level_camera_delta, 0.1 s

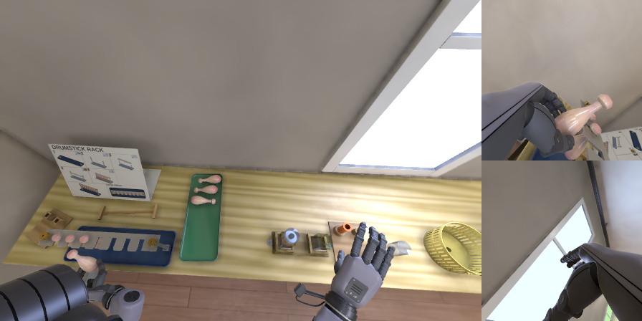R 296 524 78, 53 45 71, 25 -89 38, 96, tips 15 -12 123, 26 105 124, 5 106 125, -16 106 122, -40 102 103. L -537 760 32, -52 24 82, 85 0 53, 38, tips 15 -20 124, 23 -73 125, 5 -72 125, -12 -43 56, -28 -40 52. Base. Camera 938, 0 84 54, 100 0 0

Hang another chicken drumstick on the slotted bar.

R500500500i500500500r500500500 L496547507501506505485t502488498i499508498m500505499r500500500l500500501 B500500500
